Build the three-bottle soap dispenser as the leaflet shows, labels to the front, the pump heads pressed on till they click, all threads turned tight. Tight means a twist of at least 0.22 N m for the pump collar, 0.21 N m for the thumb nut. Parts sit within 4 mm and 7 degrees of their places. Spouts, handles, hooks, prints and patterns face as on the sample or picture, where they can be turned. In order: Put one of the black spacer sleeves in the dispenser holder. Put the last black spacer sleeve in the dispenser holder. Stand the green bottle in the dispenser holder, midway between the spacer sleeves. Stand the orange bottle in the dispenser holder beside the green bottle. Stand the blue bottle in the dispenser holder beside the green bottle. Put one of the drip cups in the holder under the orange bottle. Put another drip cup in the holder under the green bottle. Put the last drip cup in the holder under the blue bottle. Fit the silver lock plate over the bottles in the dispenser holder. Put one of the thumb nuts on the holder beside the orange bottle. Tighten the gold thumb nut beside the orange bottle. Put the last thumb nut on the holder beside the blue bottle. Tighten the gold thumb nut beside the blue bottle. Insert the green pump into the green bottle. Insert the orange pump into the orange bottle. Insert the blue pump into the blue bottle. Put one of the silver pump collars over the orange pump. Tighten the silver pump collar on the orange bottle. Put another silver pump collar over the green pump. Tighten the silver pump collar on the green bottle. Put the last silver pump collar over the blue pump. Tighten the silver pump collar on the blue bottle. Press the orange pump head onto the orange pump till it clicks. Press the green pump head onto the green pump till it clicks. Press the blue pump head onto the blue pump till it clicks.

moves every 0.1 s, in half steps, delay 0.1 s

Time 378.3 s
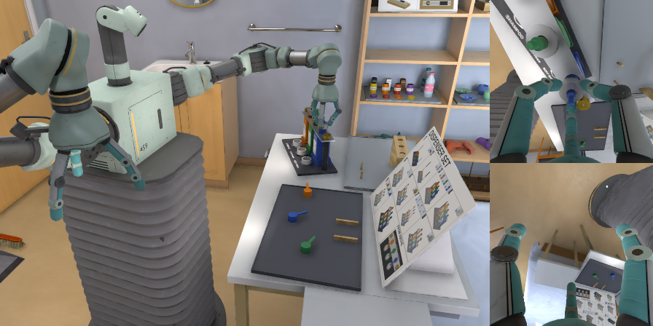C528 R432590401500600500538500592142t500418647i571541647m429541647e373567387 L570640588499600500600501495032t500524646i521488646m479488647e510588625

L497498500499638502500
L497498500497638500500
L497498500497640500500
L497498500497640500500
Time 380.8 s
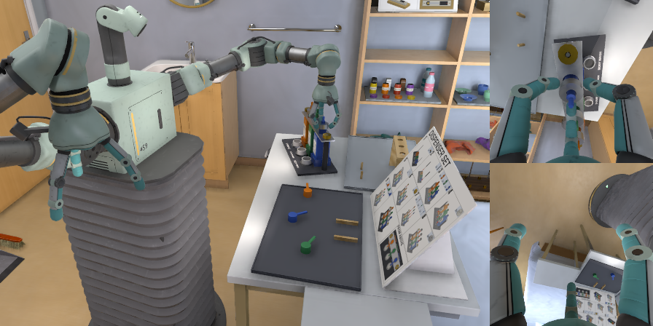C528 R432590401500600500538500592142t500418647i571541647m429541647e373567387 L570640588500600500425500433043t500529646i526485647m474485646e509583625

L499498502500358500500
L497498500501356498500
L497498500501356498500
L497498500501356498500
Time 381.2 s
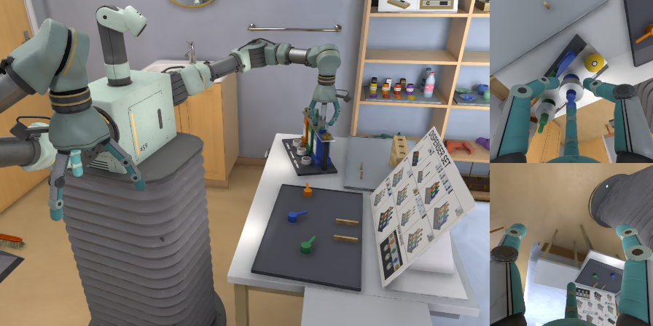C528 R432590401500600500538500592142t500418647i571541647m429541647e373567387 L570640589500600501498501400044t500529646i526485647m474485646e509585625

L497498500498356499500
L499496502498356499500
L499498502498354499500
L497498500500354500500
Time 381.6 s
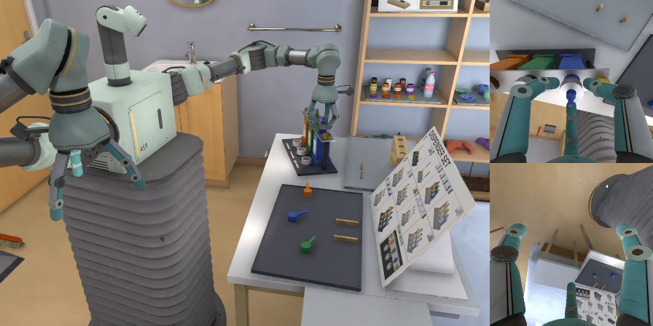C528 R432590401500600500538500592142t500418647i571541647m429541647e373567387 L570640589500600500573500432044t500529646i526485647m474485646e509587625

L497498500500354500500
L497496500500356500500
L497496500500356500500
L497498500500356500500
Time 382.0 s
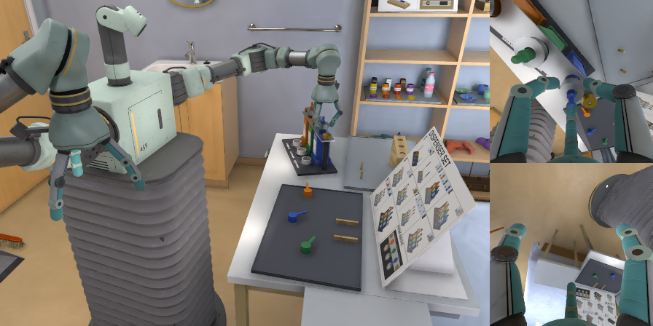C528 R432590401500600500538500592142t500418647i571541647m429541647e373567387 L570640589500600500600500509044t500529646i526485647m474485646e510589625

L497498500500356500500
L497498500500356500500
L499498502500356500500
L499498502500356500500
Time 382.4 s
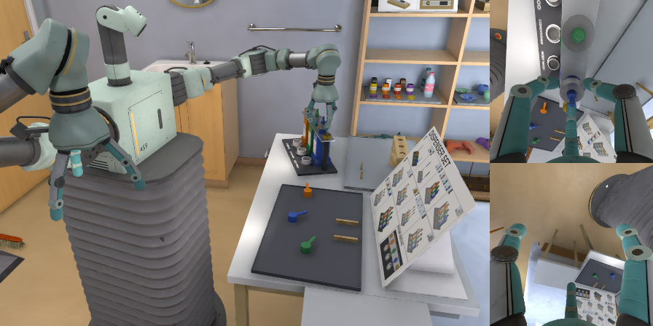C528 R432590401500600500538500592142t500418647i571541647m429541647e373567387 L570640589500600500560500580044t500529646i526485647m474485646e510592625

L498498499500356500500
L498496499500354500500
L497498500500354500500
L497498500500356500500e503510495
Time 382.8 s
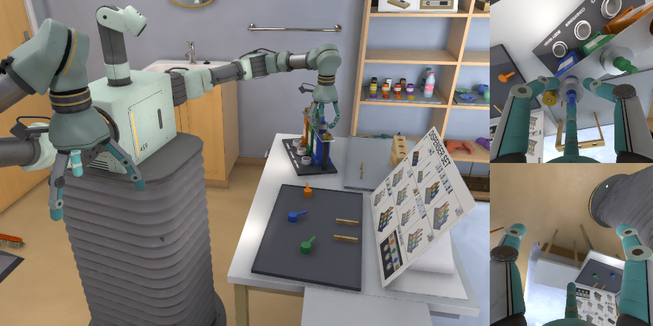C528 R432590401500600500538500592142t500418647i571541647m429541647e373567387 L570640589500600500480500598044t500529646i526485647m474485646e511595625

L497498500500356500500
L497498500501356498500
L497496500500372500500t500496500i496502500m504502500
L497496500500402500500
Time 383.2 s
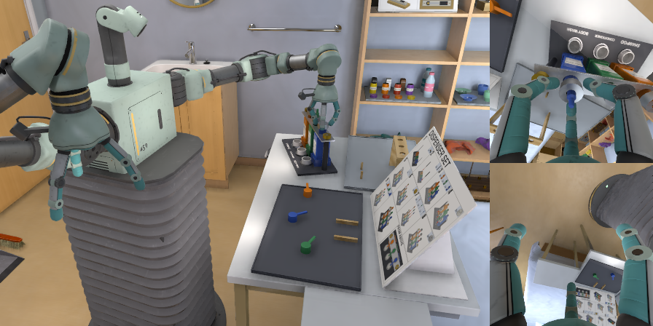C528 R432590401500600500538500592142t500418647i571541647m429541647e373567387 L570640589500600500415500552042t500529646i526486647m474485646e511597624

Lt500496500i496502500m504502500
L499498502500492500500t500496500i496502500m504502500
L497498500500542500500t500496500i499500500m504503500
L497498500500588500500t500498499i495502498m504503498
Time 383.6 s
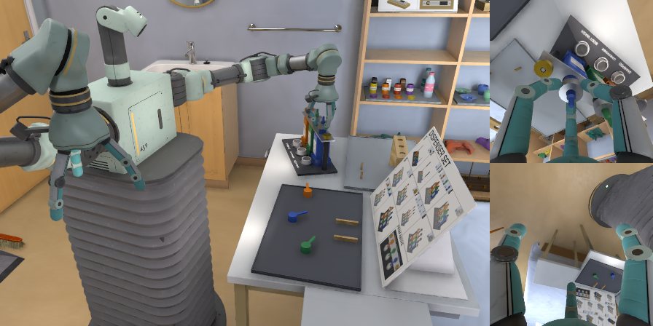C528 R432590401500600500538500592142t500418647i571541647m429541647e373567387 L570640589500600500408500538035t500525647i523487647m477487647e511597624

L497498500500622500500t500493497i489507495m510506495
L499500502500638500500t500490495i486510493m515508493
L499498502500644500500t500492497i489508495m512505495
L497498500500644500500
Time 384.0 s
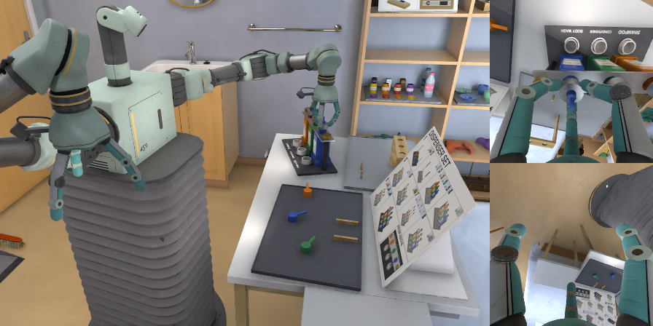C528 R432590401500600500538500592142t500418647i571541647m429541647e373567387 L570640589500600500457500591033t500524646i521488646m478488646e511595625

L497498500500644500500
L497498500500644500500t500492497m512505495
L497498500500646500500
L497498500500646500500t500491497
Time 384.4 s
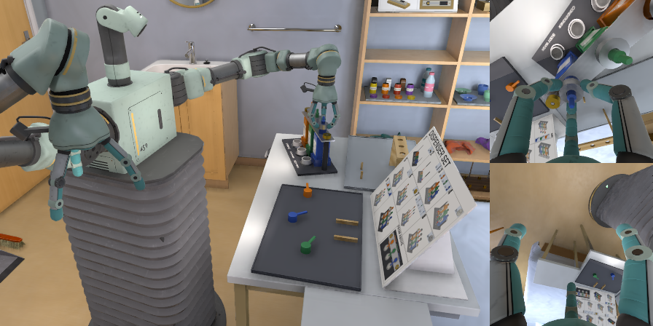C528 R432590401500600500538500592142t500418647i571541647m429541647e373567387 L570640589500600500539500592033t500524646i521488646m478488646e510592625

L497498500500646500500i488508495m513506495
L497498500500644500500t500490496
L497498500500644500500i488508494
L497498500500644500500t500489496i487508494m514506494
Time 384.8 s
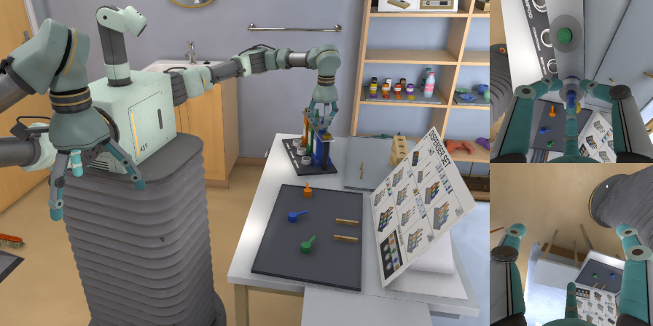C528 R432590401500600500538500592142t500418647i571541647m429541647e373567387 L570640589500600500594500533033t500524646i521488646m478488646e510590625

L497498500500644500500m515506494
L497498500500646500500i486509493
L497498500500646500500t500489495m515507493
L497498500500646500500i485509493
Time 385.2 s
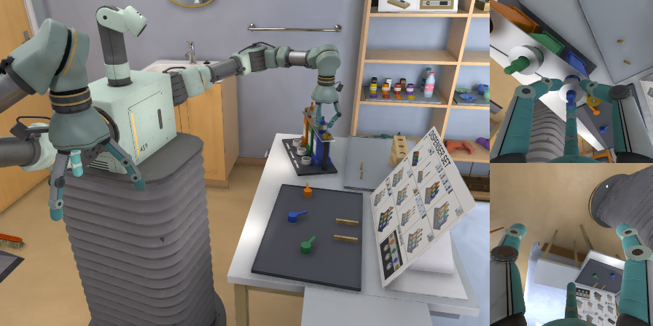C528 R432590401500600500538500592142t500418647i571541647m429541647e373567387 L570640589500600500587500452033t500524646i521488646m479488646e509587625

L497498500500644500500t500488495
L497496500500644500500
L497496500500644500500
L499498502500644500500
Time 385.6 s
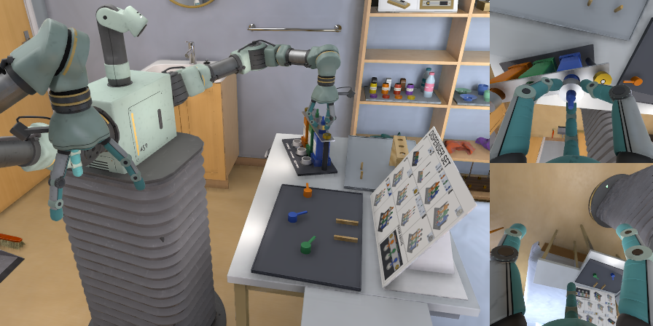C528 R432590401500600500538500592142t500418647i571541647m429541647e373567387 L570641589500600500523500403032t500524646i521488646m479488646e509585625

L499498502500644500500
L497498500500646500500
L497498500500646500500
L497496500500646500500
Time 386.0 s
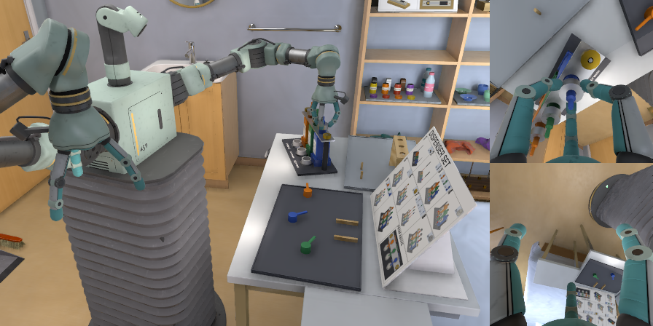C528 R432590401500600500538500592142t500418647i571541647m429541647e373567387 L570641589500600500443500418032t500524646i521488646m479488646e509584625

L497496500500628500500t500494498i492505497m508504497
L497496500500598500500t500501500i499500500m500501500
L497496500500562500500t500502500i501499500m499499500
Lt500503500i502499500m498499500
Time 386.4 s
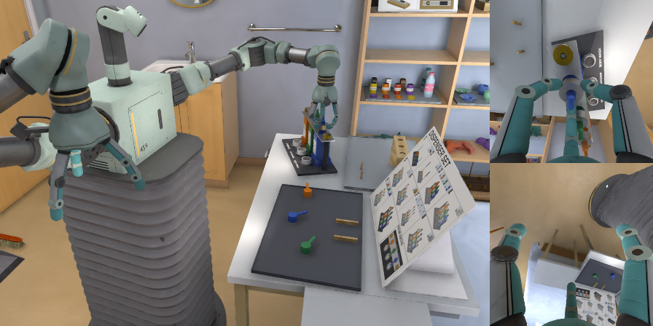C528 R432590401500600500538500592142t500418647i571541647m429541647e373567387 L570641589500600500406500467036t500526646i522487647m477487646e509582625

L499498502500512500500i503499500m498498500
hold
hold
Lt500501500
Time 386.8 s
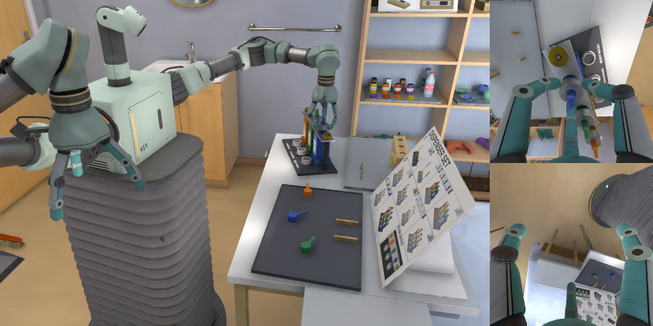C528 R432590401500600500538500592142t500418647i571541647m429541647e373567387 L570641589500600500404500472041t500528646i525486647m475486646e509582625

L497498500500496500500t500502500
L497498500500484500500i501499500m499500500
L497498500500464500500
L497498500500428500500
L497496500500392500500
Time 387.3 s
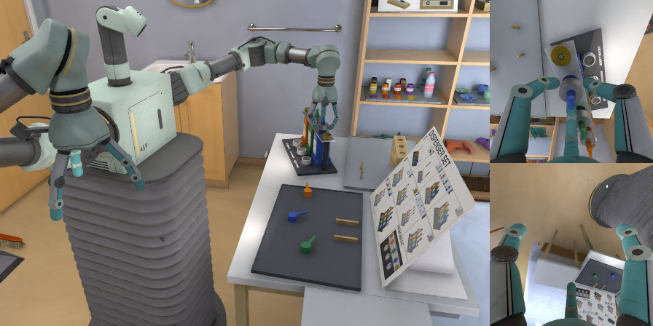C528 R432590401500600500538500592142t500418647i571541647m429541647e373567387 L570641589500600500410500456043t500529646i526485647m474486646e509583625

L497496500500368500500
L497496500500358500500
L499498502501356498500
L497498500500356500500
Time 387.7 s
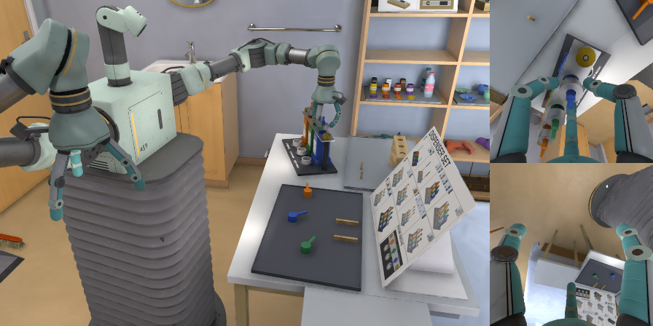C528 R432590401500600500538500592142t500418647i571541647m429541647e373567387 L570641589500600500468500405043t500529646i526485647m474486646e509584625

L497498500500356500500
L497496500500356500500
L499496502501356498500
L497498500501356498500
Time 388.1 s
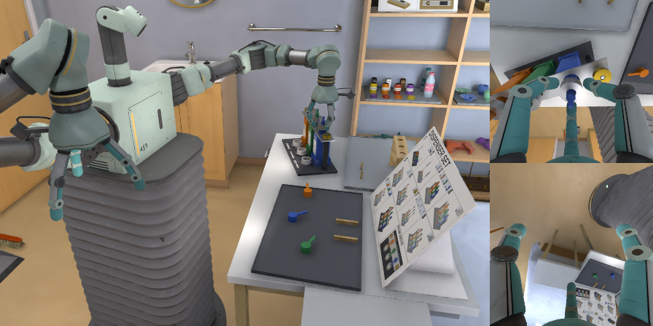C528 R432590401500600500538500592142t500418647i571541647m429541647e373567387 L570641589500600500549500413043t500529646i526485647m474486646e509586625

L497498500501356498500
L497498500498354499500
L499498502498354499500
L497498500500354500500
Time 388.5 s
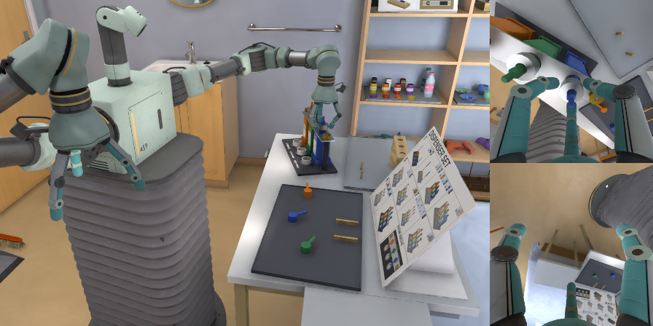C528 R432590401500600500538500592142t500418647i571541647m429541647e373567387 L570641589500600500598500478043t500529646i526485647m474486646e510589625

L497498500500356500500e507506493
L498496499500356500500
L498496499501356498500
L497498500500356500500
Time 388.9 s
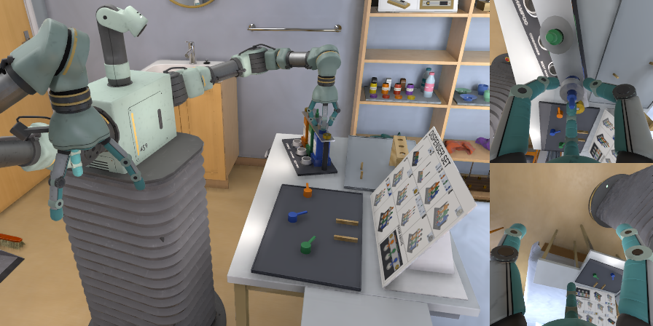C528 R432590401500600500538500592142t500418647i571541647m429541647e373567387 L570641589500600500582500558043t500529646i526485647m474486646e510590625

L497498500500356500500
L499498502500356500500
L499498502500356500500
L497498500500356500500
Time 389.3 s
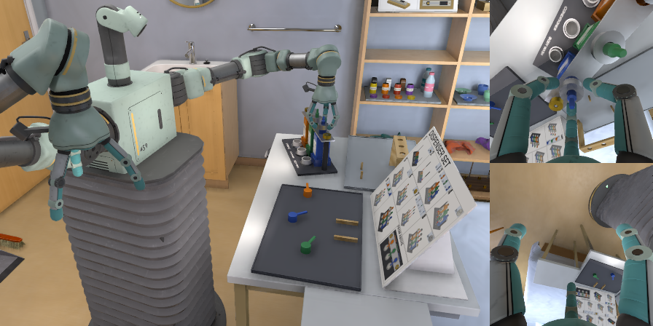C528 R432590401500600500538500592142t500418647i571541647m429541647e373567387 L570641589500600500512500599043t500529646i526485647m474486646e510593625

L497498500501354498500
L497498500501354498500
L497498500500356500500
L497496500498362499500t500497501i496502500m503502500
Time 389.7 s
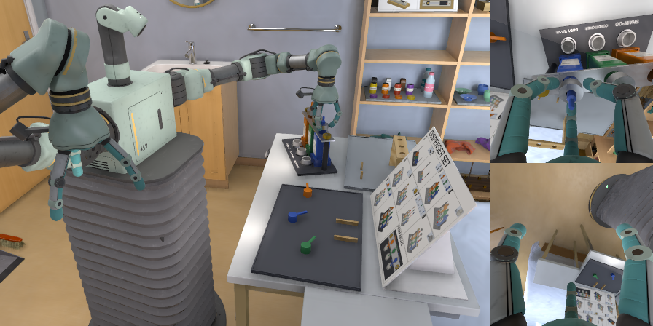C528 R432590401500600500538500592142t500418647i571541647m429541647e373567387 L570641589500600501434499575043t500529646i526485647m474486646e511596624

L497498500498388499500t500496501i495503500m504502500
L497498500500422500500t500496500m504502500
L497498500500470500500t500494500i495503500m504502500
L497498500500514500500t500494500i499500500m499500500
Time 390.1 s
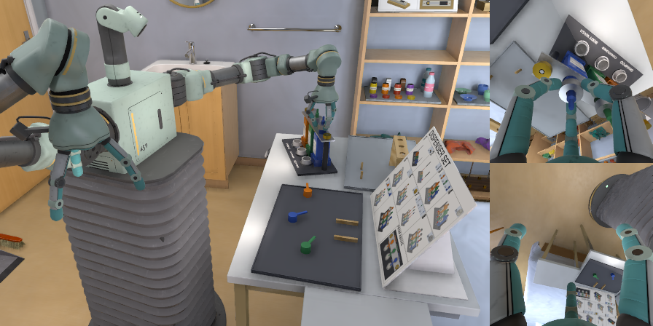C528 R432590401500600500538500592142t500418647i571541647m429541647e373567387 L570641589500600500405500532036t500526647i523488647m477486647e511598624

L497498500500566500500t500495498i493503497m506504497
L499498502500608500500t500491496i487507494m513508494
L500498500500632500500t500488494i483511491m520511491
L500496500500642500500i484510492m519509492
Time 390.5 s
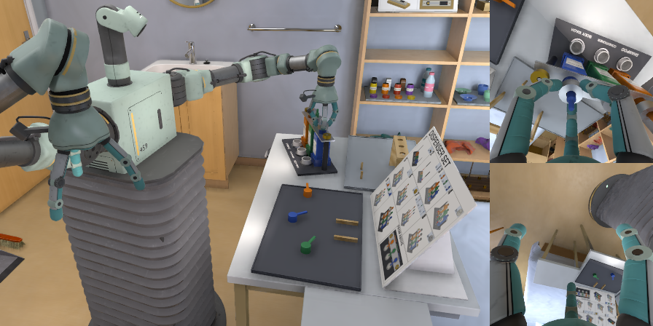C528 R432590401500600500538500592142t500418647i571541647m429541647e373567387 L570641589500600500432500573033t500523646i520488646m477488646e511596624

L497496500500644500500
L497496500500644500500m518508492
L497496500500644500500
L497496500500644500500
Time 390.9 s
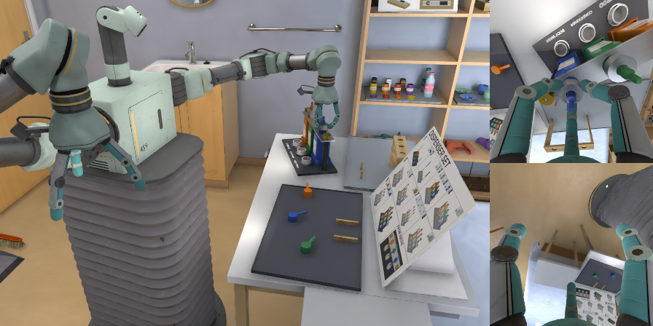C528 R432590401500600500538500592142t500418647i571541647m429541647e373567387 L570641589500600500508500600032t500523646i520488646m477488646e510593625

L497496500500646500500
L497496500500646500500
L497496500500646500500
L498496499500644500500m519507492
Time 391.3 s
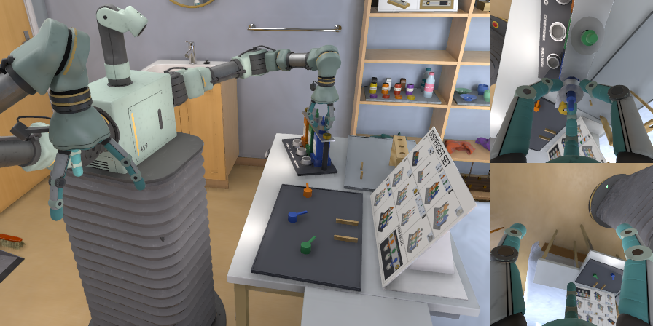C528 R432590401500600500538500592142t500418647i571541647m429541647e373567387 L570641589500600500580500560032t500523646i520488646m477488646e510591625

L497496500500644500500
L498496499500644500500
L496496499500644500500
L496496499500646500500
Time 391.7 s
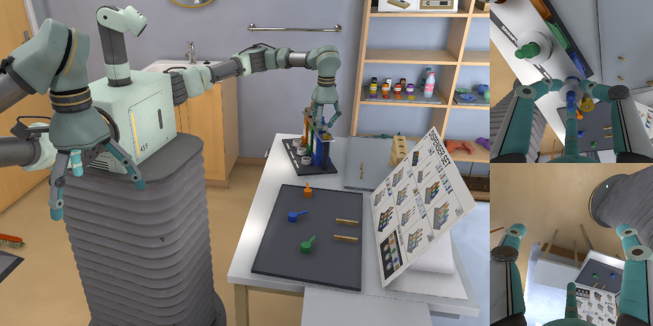C528 R432590401500600500538500592142t500418647i571541647m429541647e373567387 L570641589500600500598500481032t500523646i521488646m478487646e510589625

L496496499500646500500t500493497i489506495m513504495
L497496500500646500500t500492497i488506495m514505495
L497496500500644500500t500490496i486507494m515506494
L497496500500644500500t500492496i488505495m513504495
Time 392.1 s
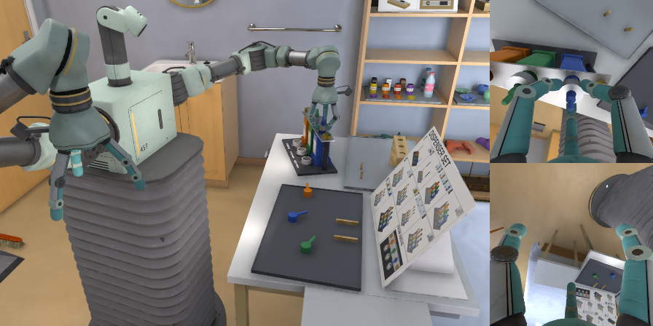C528 R432590401500600500538500592142t500418647i571541647m429541647e373567387 L570641589500600500552500414033t500524646i521489646m478487646e509586625

L497498500500644500500t500492497
L497498500500644500500t500491497i488506495m514504495
L497496500500646500500
L496496502502646501500t500492497i488505495m513504495
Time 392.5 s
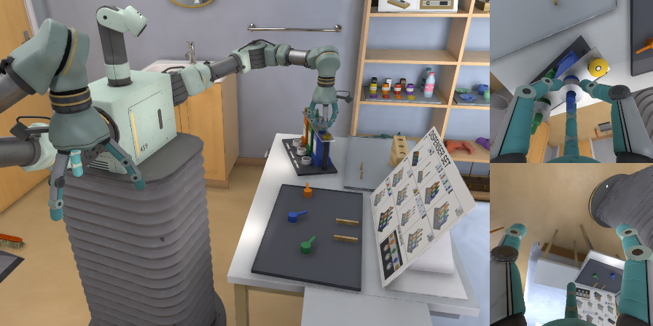C528 R432590401500600500538500592142t500418647i571541647m429541647e373567387 L570641588500600500471500404033t500524646i521488646m478487646e509585625

L498498503502646501500
L499498502500640500500t500494497i491504496m510503496
L499496502500612500500t500498499i497502499m504501499
L497496500500580500500t500501500i501500500m499500500
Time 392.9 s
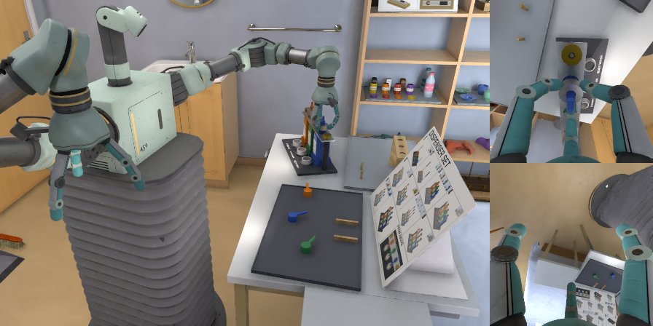C528 R432590401500600500538500592142t500418647i571541647m429541647e373567387 L570641589500600500411500454033t500524646i522488646m478487646e509583625

L497496500500544500500t500502500i502499500m498499500
Lt500503500i503499500m497498500
L499498502500506500500t500504500i503499500
L499498502500502500500t500503500
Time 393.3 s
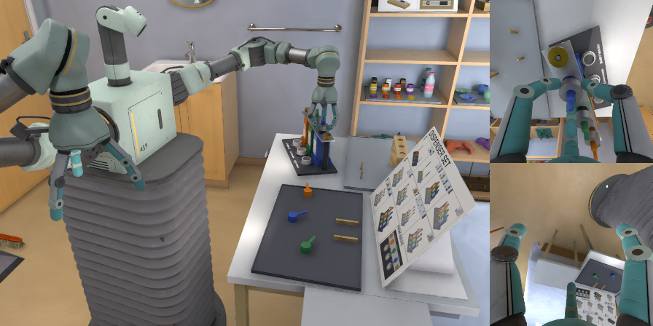C528 R432590401500600500538500592142t500418647i571541647m429541647e373567387 L570641589500600500404500472040t500527646i525487647m475485647e509582625

Lt500502500i501499500
Lt500501500
Lt500501500
L497498500500492500500
L497498500500476500500
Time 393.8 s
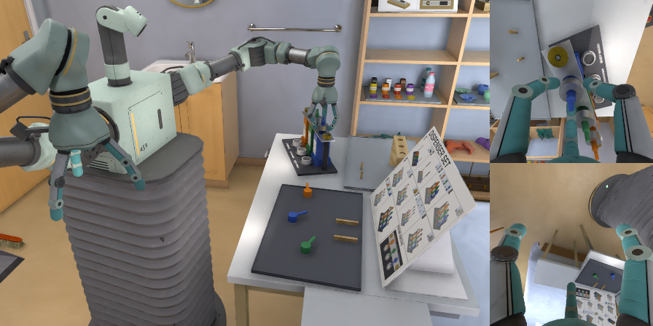C528 R432590401500600500538500592142t500418647i571541647m429541647e373567387 L570641589500600500404500472043t500530646i525486647m474485647e509582625

L497496500500446500500
L497496500500412500500
L497496500500384500500
L497498500500370500500
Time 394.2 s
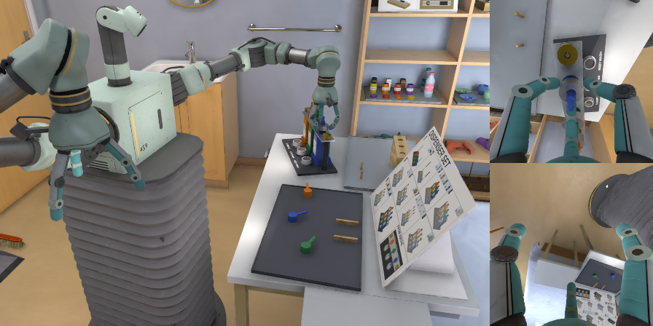C528 R432590401500600500538500592142t500418647i571541647m429541647e373567387 L570641589500600500424500435043t500530646i525486647m474485647e509583625

L499498502500364500500
L499498502500364497500
L497498500500362497500
L497498500500362500500
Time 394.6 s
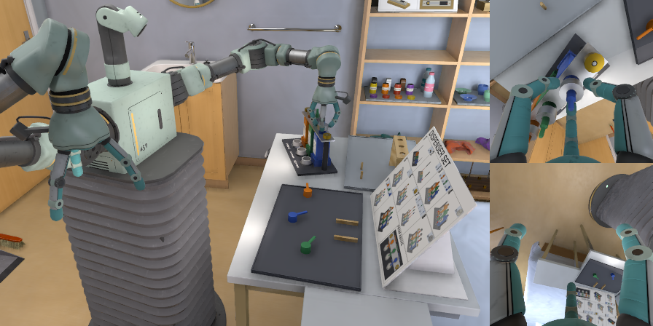C528 R432590401500600500538500592142t500418647i571541647m429541647e373567387 L570641589500600500493500400043t500530646i525486647m474485647e509585625

L497496500500362500500
L497496500500364500500
L497496500500364500500e501504498
L497498500500364500500
